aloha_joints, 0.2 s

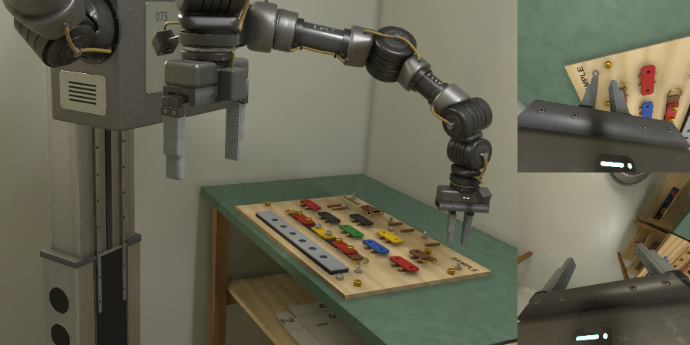R joints -37 137 35 107 -67 30 142, 485 -406 425, 0 0 -100, 0 100 0, 110. L joints 83 33 -124 54 -56 16 -123, 606 430 93, -1 0 -100, -87 -49 0, 21. Torso joints 925. Base. Camera 941 -1050 627, -49 83 -27, 85 52 5
[1.456, 0.573, -2.159, 0.951, -0.971, 0.278, -2.140, 0.19, -0.653, 2.389, 0.616, 1.863, -1.164, 0.526, 2.478, 1.00, 0.925, 0.000, 0.000, 0.000]

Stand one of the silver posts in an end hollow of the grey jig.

[1.357, 0.503, -2.177, 0.721, -0.926, 0.361, -2.127, 0.19, -0.653, 2.388, 0.615, 1.863, -1.164, 0.526, 2.477, 1.00, 0.925, 0.000, 0.000, 0.000]
